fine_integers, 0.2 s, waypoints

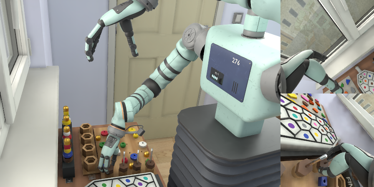R 434 -78 56, 0 0 -100, 80 60 -1, 25, tips 13 20 104, 20 58 105, 5 58 105. L 482 84 530, 0 0 -100, -100 0 0, 81, tips 13 10 103, 18 -89 104, 3 -90 105. Base. Camera 637 590 705, -36 -82 -45, -93 37 8
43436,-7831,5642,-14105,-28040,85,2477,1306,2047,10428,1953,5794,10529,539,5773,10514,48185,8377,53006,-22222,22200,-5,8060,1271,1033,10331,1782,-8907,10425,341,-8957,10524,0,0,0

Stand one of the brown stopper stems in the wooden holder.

43436,-7831,7142,-14107,-28038,85,997,1403,3317,10134,1885,5082,10417,539,4973,10314,48185,8334,53008,-22216,22213,23,8060,1271,1033,10331,1782,-8907,10425,341,-8956,10524,88,-22,-1
